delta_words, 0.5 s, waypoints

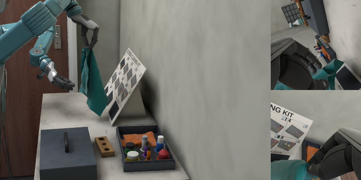R -180 333 1504, 0 100 0, 93 0 -38, 0, tips 14 38 124, 18 50 125, 5 46 124. L -271 525 1552, 89 45 4, -5 0 100, 26, tips 16 -27 125, 21 -67 125, 5 -67 125. Base. Camera 665, 1 33 95, 100 -3 0

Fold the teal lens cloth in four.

R right 0t503517494i501486494m500498498 L right 7 down 1 away 7 tipright 3 close 2t500499500m500500500
